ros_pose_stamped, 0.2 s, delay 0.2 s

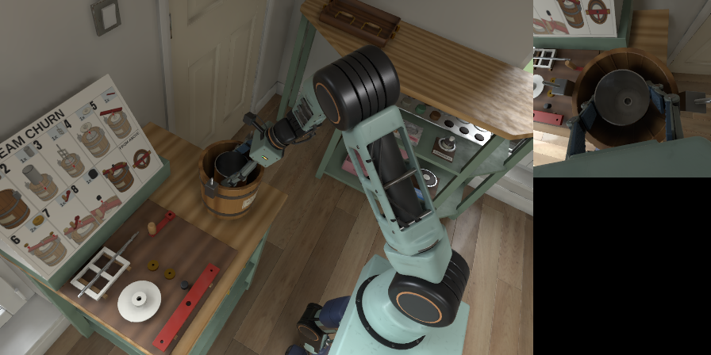R 528 -194 951, 52 20 -83, 36 -93 0, 94. Base. Camera 239 382 1749, 19 -59 -78, -86 -48 16
pose: {position: {x: 0.5280, y: -0.1942, z: 0.9512}, orientation: {x: -0.941, y: -0.176, z: -0.284, w: 0.051}}
gripper: {position: 0.0943}
base: {forward: 0.0000, left: 0.0000, turn_left: 0.000}

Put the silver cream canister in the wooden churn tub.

gripper: {position: 0.1095}
base: {forward: -0.0001, left: -0.0002, turn_left: 0.000}
